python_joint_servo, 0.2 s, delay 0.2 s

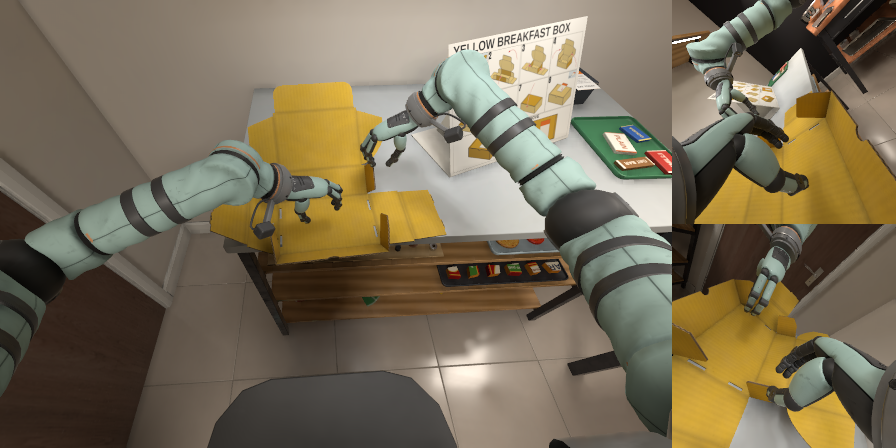R joints 60 37 -31 71 117 -98 -21, 566 -135 985, -1 4 -100, 14 99 4, 21, tips 13 24 103, 18 57 104, 4 60 105. L joints 56 41 -53 108 78 -60 18, 460 -3 958, 11 -17 -98, -37 91 -19, 50, tips 12 -8 104, 18 -71 105, 3 -71 105. Torso joints 284. Base. Camera 114 -5 1402, 58 -4 -81, -7 -100 1
right.servo_j([1.051, 0.637, -0.539, 1.235, 2.035, -1.709, -0.362])
right.gripper.move(0.021)
right.move_thumb(0.013, 0.024, 0.103)
right.move_index(0.018, 0.057, 0.104)
right.move_middle(0.004, 0.060, 0.105)
left.servo_j([0.976, 0.711, -0.930, 1.889, 1.364, -1.052, 0.323])
left.gripper.move(0.050)
left.move_thumb(0.012, -0.008, 0.104)
left.move_index(0.018, -0.071, 0.105)
left.move_middle(0.003, -0.071, 0.105)
torso.move(0.284)
base.move(0.000, 0.000, 0.000)

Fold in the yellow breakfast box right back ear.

right.servo_j([1.079, 0.537, -0.553, 1.106, 2.007, -1.750, -0.621])
right.gripper.move(0.030)
right.move_thumb(0.013, 0.018, 0.105)
right.move_index(0.018, 0.060, 0.105)
left.servo_j([0.574, 0.640, -0.871, 2.234, 0.792, -0.965, 0.609])
left.move_thumb(0.012, -0.008, 0.105)
left.move_middle(0.003, -0.072, 0.105)
